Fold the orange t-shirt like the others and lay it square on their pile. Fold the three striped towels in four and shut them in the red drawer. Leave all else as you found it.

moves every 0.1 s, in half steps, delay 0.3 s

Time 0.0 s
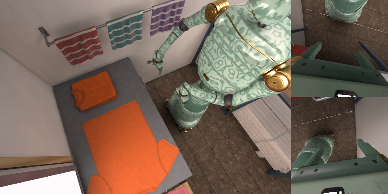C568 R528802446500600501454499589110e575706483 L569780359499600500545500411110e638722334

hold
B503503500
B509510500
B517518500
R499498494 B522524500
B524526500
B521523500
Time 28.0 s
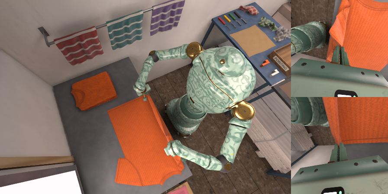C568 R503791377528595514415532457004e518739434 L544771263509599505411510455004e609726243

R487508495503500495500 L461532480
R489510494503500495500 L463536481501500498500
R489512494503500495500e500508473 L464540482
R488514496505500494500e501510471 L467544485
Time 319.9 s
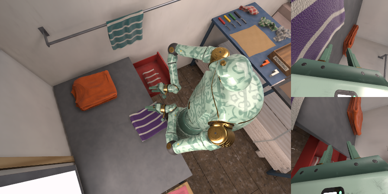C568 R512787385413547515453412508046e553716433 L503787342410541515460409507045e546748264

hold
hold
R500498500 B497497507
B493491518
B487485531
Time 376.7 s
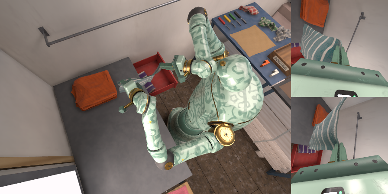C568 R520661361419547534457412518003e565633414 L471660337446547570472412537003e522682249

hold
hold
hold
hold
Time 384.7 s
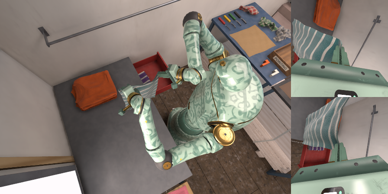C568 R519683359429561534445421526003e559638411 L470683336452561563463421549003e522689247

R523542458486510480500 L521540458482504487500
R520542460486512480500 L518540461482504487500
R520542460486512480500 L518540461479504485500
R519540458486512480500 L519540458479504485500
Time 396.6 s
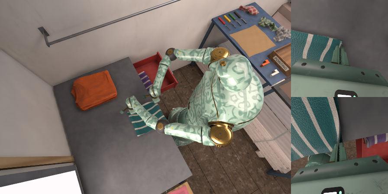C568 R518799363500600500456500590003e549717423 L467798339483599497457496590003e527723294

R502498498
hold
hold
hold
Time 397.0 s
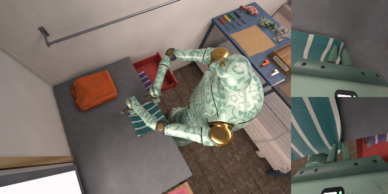C568 R519799363500600500456500590016e548717422 L468798339483599497457496590016e527723293

hold
R492498513511500506500 L492498515515502506500
R486498527524500512500 L485496531528504511500
R483494531529498515500 L485494529533502513500
R483488531527496514503 L492488524532500511503
R487472531524492512500 L499470518531494505500
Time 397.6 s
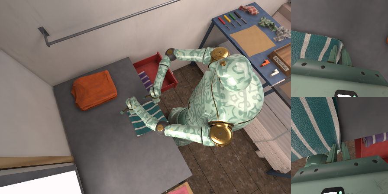C568 R517799365496600508456491589016e547716421 L466798342480598507458485590016e527724289

R489456530522490512500 L507454515532486499505
R490452528520486513500 L513450514532482497500
R492460528520484513506 L516456511528482499504
R494470523521480515500 L521466507521480507500
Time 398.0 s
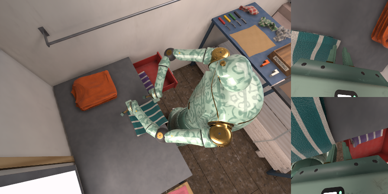C568 R514793372485595526454470584019e545710419 L466792347475593528455463581021e527726278

R495478521519476517503 L529476501516478513503
R499482518519474517500 L536480498515476516500
R501484518519474517504 L542482495517476515504
R501486516517474517500 L546482494517476515500
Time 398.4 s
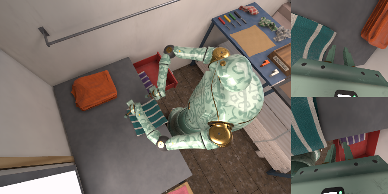C568 R512786377470588536446453570028e544705420 L470785348466585539446448566028e529729266

R501488516517474517503 L548486494515476516503
R501492516517474517500 L548488494515476518500
R500494514517474517503 L544492495515476518503
R500496512513474518500e509516517 L542498495513474518500
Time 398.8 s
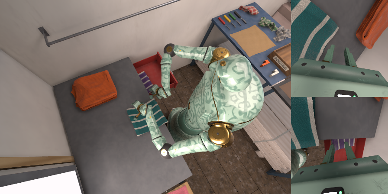C568 R512784381452578539441438552035e544703421 L480781347449576541442435549035e535736257

R500498510509474519500e517528530 L540502495510472521500
R500502510507474519500e522536535 L540506497508472521500
R499506506507472519505e526536534 L540510497508472523505
R499510504507472519500e526534532 L540516495508472523500
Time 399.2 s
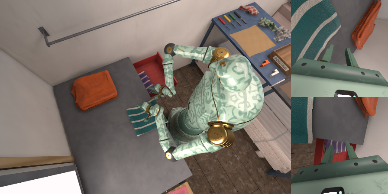C568 R512783384435567535442426533038e546706424 L489780345432564537445423531038e545746255

R499510506507472519500e525530528 L542518495508472523500
R501514506507472519500e525528526 L544522497508472521500
R501514504507474519500e522524521 L540522499508474521500
R500508500504484512500e514514512 L526514500504484513500
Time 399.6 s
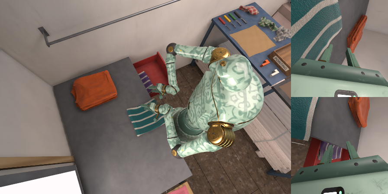C568 R512785385420555524448416517043e551713431 L498783344417549525453413515043e558757260

R502502500501494504503 L510504498501494506503
L500500498
hold
R500500500
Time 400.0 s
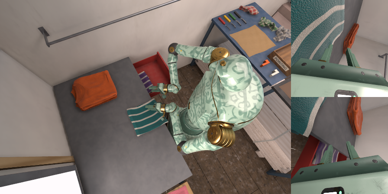C568 R512787386413547515454412508046e554717434 L503786344410540516460408506046e567761264

hold
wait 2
B498497506
B494491516
B489485527
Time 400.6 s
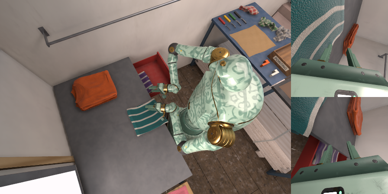C568 R512787386413547515454412508046e554717434 L503787344410540516461408507046e566761264

B485479537
B482473546
B480468555
B478464562
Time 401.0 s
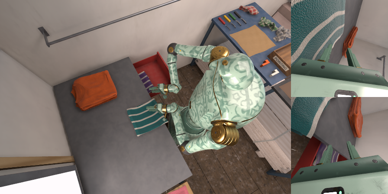C568 R513787382412547508453412505046e552717434 L508787341409540509460408504046e577761266

B476461567
B474460570
B474459571
B475459571
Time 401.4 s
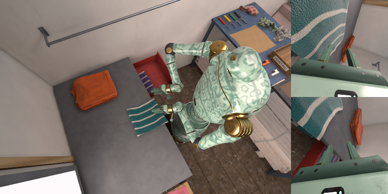C568 R517787376412547493453412496046e546717434 L519787334409540493460408496046e601761273

B476461568
B476463564
B478466558
B481471550
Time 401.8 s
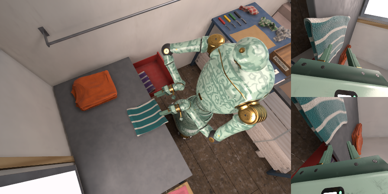C568 R524787370416547474455412487046e540717432 L535787329412540474462408488046e627761286

B484476542
B488482532
B492488521
B496495510
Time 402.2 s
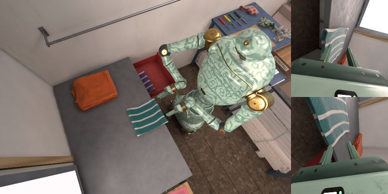C568 R529787366421547461457412480046e536717430 L547787327417540460464408482046e644761299

hold
hold
hold
hold
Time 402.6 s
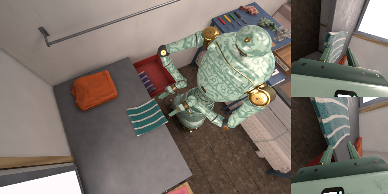C568 R531787365422547458458412478046e534717429 L550787327419540457465408481046e649761303

hold
hold
R503514504498500504500e509522509 L504514500496500507500
R503528506496500507500e517544518 L508528502493500512505
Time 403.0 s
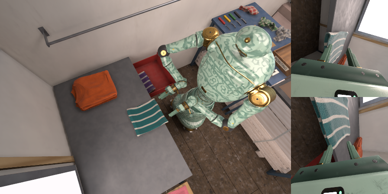C568 R531787365422547458458412478046e535717429 L549787327419540457465408481046e648761303

R501532507494500511500e521552520 L508534502492500514500
R500532504494500511503e522548519 L506532501491500516500
R501530503495500509500e524544518 L503532499491500516500
R501530503495500509500e525540513 L500532500492500514504
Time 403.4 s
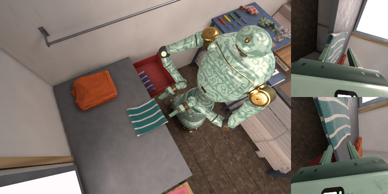C568 R531792366420543457462410480046e537724432 L551791327417532455471405485051e649762304

R497532501494500511500e523536503 L496532498491502516500
R493532496495500509500e522534498 L493532496491502516500
R488524493495500509500 L486524492491500516500
R484516491495500509500 L481516490492500514500
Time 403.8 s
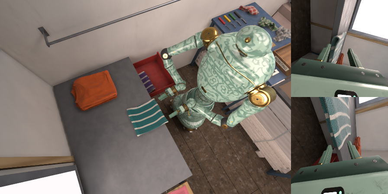C568 R531799366417535456469406484049e543733434 L550799327413519454483402491055e648762307

R479510489 L475508487
R474504486 L470504484499500502500
R468500483 L467500482
R467500482e497496496 L467500482
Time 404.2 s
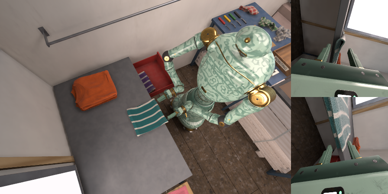C568 R527803365415529455474404486049e545737432 L546803325412509454492400496055e644762311

R479498489e501500503 L479498489
R493498496 L493498496
hold
hold
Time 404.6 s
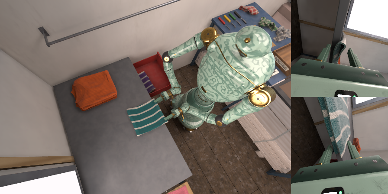C568 R521803361415529455474404486049e545736431 L540803321412509453493400496055e639761311

R502500501500500500492 L500500500500500500492
R502498501
R502498501500500500495 L502498501500500500493
R500498500
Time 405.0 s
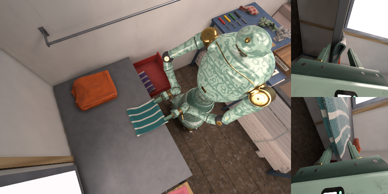C568 R521803361415529455474404486041e545736431 L540803321412509453492400496047e639761311

hold
L500498500
R500498500500500500492 L500498500500500500492
hold
R500500500500500500492 L500500500500500500492
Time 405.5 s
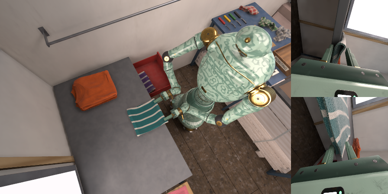C568 R521803361415529455474404486036e545736431 L540803321412509453492400496040e639761311

hold
R502500501500500500492 L502498501500500500492
L502498501
R502498501500500500495 L500500500500500500493
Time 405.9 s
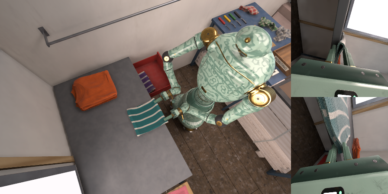C568 R521803361415529455474404486020e545736431 L540803321412509453492400496024e639761311

L500500500
R500498500500500500497 L500500500500500500497
hold
R500500500
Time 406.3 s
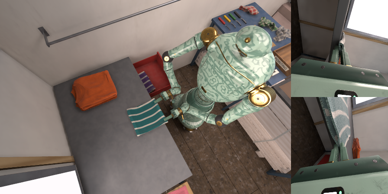C568 R521803361416529455474404486007e545736431 L540803321412509453492400496008e639761311

hold
R500500500500500500497 L502498501500500500497
hold
hold
L500500500
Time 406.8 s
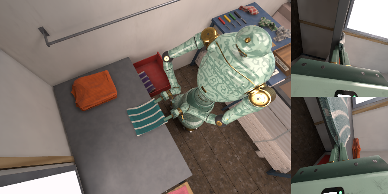C568 R521803361416529455474404486006e545736431 L540803321412509453492400496006e639761311

hold
Le489494492
Le472484480
Le460476476
Le455474478
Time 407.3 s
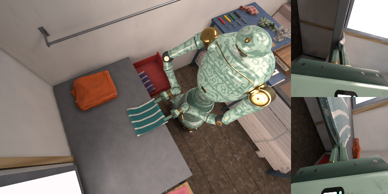C568 R521803361416529455474404486006e545736431 L540803321412509453492400496006e638760310

Le453472481
L499498502e452470488
Le452468492
Le452468497
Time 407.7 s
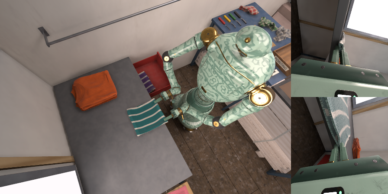C568 R521803361416530455474404486006e545736431 L540803321412509454492400496006e629755305

Le453468502
R500498500 L500498500e453466507
R498480499 L500480500502500496500e465466488
R495458497501500498500 L500456500504498493500e481466464
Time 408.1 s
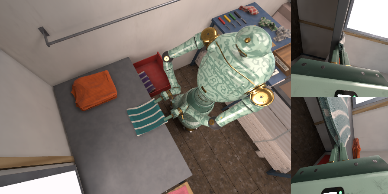C568 R521803361415529455474404486006e545736431 L540803321412509454492400496006e619748305

R491444495 L500444500505498491500e489464453
R489442494502498496500 L499444497506500489500
R488444493503498495500 L491444495508500486500
R488446493503500495500 L486444492509500484500
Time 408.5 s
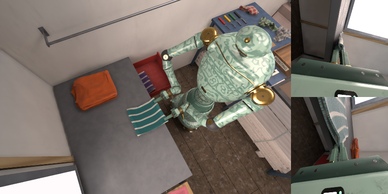C568 R520795360416531456473405486006e541731433 L540795321413514453488401493006e614740299

R488446493503502495500e481462506 L486448492510500482500
R488446493503500495500e481458506 L486448492510500482500
R488446493503498495500e482456508 L488446493510498482500
R489446494504498493500e483456511 L491446495510498482500e489454474
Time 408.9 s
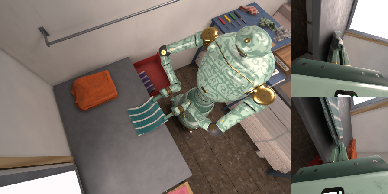C568 R517784359417535456469406483006e537723436 L538784320415527455476404487005e612731289

R491444495505498491500e484454512 L495444497510496482500e492456477
R489444494505498491500e486450513 L495442497510496482500e493458480
R490444497504496493500e486450513 L496444498510496482500e493462483
R490444497507496492500 L498446499510496482500e494464485
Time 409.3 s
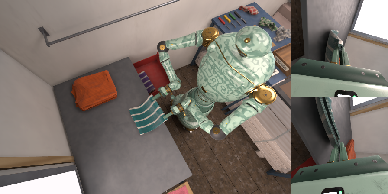C568 R514772358420541456464409480006e533713439 L536772319420541456464409480005e610721284

R495444497507496492500 L498444499510496482500e493460487
R497444496505496491500 L500442500510496485500
R501446498505494491500 L504446502510494485500
R503444499507492492500 L508446502511490483500
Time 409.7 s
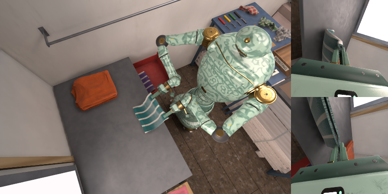C568 R512760357424547455460412476006e530702441 L535760318428554457453416473005e608713280

R504444500507490492500 L513446505511490483500
R506446501507490492500 L517446507510490485500
R509446500504490493500 L522446510510488485500
R511448501504490493500e504450518 L526446512510488485500e485446506
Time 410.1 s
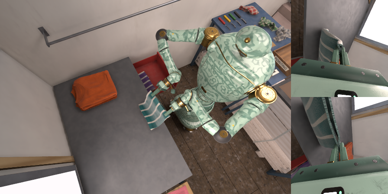C568 R513748356430554453456416470006e530692446 L536748319437566459446425463005e607706279

R512448502507490492500 L529448513510490485500e486428504
R514448503507490492500 L531448514510490485500
R512466502505492496500 L522466510508492489500
R504484500 L509484505
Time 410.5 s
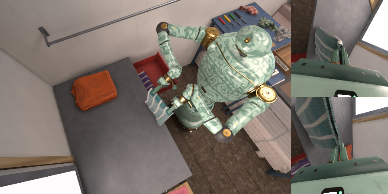C568 R515737357436559450454419464006e531682450 L542737321447575459441434454005e604695280

hold
hold
hold
hold
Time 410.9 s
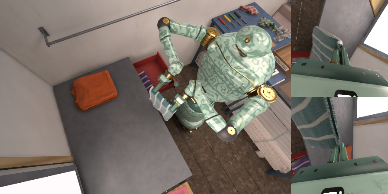C568 R516732357439561449453421461006e531678451 L544732323453579460440438449005e604689280

L502500501
R500500500501500498500e498536508
Re498568512
R501500503e499576518
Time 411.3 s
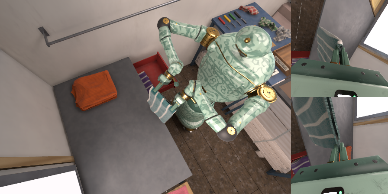C568 R516732357439561449454421461006e531678451 L544732323453579460440438449005e604689280

R502498501e503578511
Re507580508
Re510578503
Re514578496
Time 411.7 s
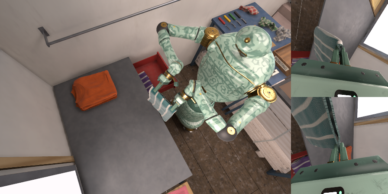C568 R516732357440562449453421460006e531693454 L544732323453579460440438449005e604689280

Re516580495
Re521578491
R501498498e525580487
Re531580480
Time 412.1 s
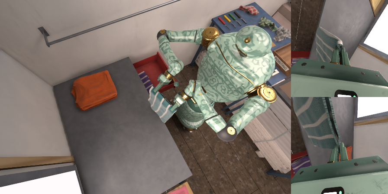C568 R516732357440562449453422460006e534710454 L544732323453579460440438449005e604689280

Re536582476
Re541584470
Re548582462
R500498500499502502500e544566465
